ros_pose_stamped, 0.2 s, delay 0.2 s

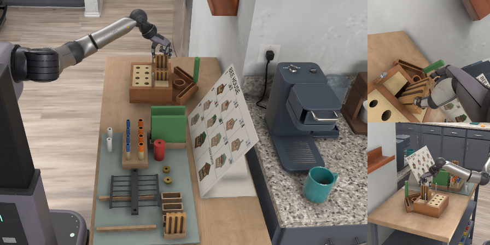R 472 -528 984, -2 0 -100, 7 -100 0, 34, tips 13 8 105, 13 71 106, 5 38 53, -8 36 46. Base. Camera -1024 -564 1897, 76 -4 -65, 0 -100 6
pose: {position: {x: 0.4719, y: -0.5284, z: 0.9837}, orientation: {x: -0.999, y: -0.035, z: 0.012, w: 0.001}}
gripper: {position: 0.0337}
thumb: {thumb_x: 0.0132, thumb_y: 0.0080, thumb_z: 0.1048}
index: {index_x: 0.0129, index_y: 0.0709, index_z: 0.1056}
middle: {middle_x: 0.0054, middle_y: 0.0377, middle_z: 0.0528}
ring: {ring_x: -0.0083, ring_y: 0.0365, ring_z: 0.0464}
base: {forward: 0.0000, left: 0.0000, turn_left: 0.000}

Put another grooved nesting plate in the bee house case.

pose: {position: {x: 0.4707, y: -0.5281, z: 0.9495}, orientation: {x: -0.999, y: -0.035, z: 0.016, w: 0.000}}
gripper: {position: 0.0182}
thumb: {thumb_x: 0.0138, thumb_y: 0.0260, thumb_z: 0.1028}
index: {index_x: 0.0147, index_y: 0.0531, index_z: 0.1035}
middle: {middle_x: 0.0054, middle_y: 0.0377, middle_z: 0.0527}
ring: {ring_x: -0.0083, ring_y: 0.0365, ring_z: 0.0463}
